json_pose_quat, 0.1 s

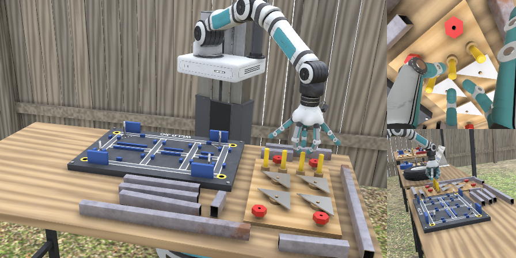R 383 620 93, 0 0 -100, 92 40 0, 40, tips 0 -28 146, 111 -36 131, 16 23 147, -16 23 147, -111 -36 131. Base. Camera 1562 1016 597, -76 -55 -35, -59 80 2
{"arm": {"position": [0.383, 0.620, 0.093], "rotation": [0.000, 0.549, 0.836, 0.000], "gripper": 0.040, "thumb": [0.000, -0.028, 0.146], "index": [0.111, -0.036, 0.131], "middle": [0.016, 0.023, 0.147], "ring": [-0.016, 0.023, 0.147], "little": [-0.111, -0.036, 0.131]}, "base": [0.000, 0.000, 0.000]}

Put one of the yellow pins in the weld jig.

{"arm": {"position": [0.385, 0.621, 0.081], "rotation": [0.000, 0.553, 0.833, -0.001], "gripper": 0.023, "thumb": [0.000, -0.019, 0.146], "index": [0.113, -0.036, 0.129], "middle": [0.010, 0.015, 0.147], "ring": [-0.010, 0.015, 0.147], "little": [-0.113, -0.036, 0.129]}}
